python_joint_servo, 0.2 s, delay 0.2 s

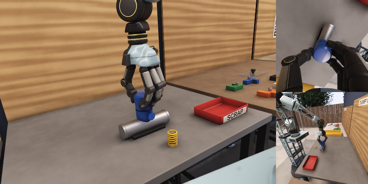R joints 55 38 68 123 -47 52 -168, 586 -9 119, 1 0 -100, -87 -49 0, 50, tips 0 -37 175, 30 22 177, 0 36 178, -30 18 176. Torso joints 495. Camera 28 210 329, 90 -33 -30, -37 -93 -9
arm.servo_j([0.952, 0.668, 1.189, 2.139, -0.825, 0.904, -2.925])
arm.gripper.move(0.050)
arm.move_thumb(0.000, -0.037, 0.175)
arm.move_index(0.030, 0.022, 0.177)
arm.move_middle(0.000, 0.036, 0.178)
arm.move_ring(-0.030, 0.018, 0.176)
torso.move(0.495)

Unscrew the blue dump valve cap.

arm.servo_j([0.971, 0.692, 1.219, 2.141, -0.855, 0.925, -2.892])
arm.gripper.move(0.049)
arm.move_thumb(0.000, -0.038, 0.175)
arm.move_middle(0.000, 0.037, 0.179)
arm.move_ring(-0.030, 0.019, 0.176)
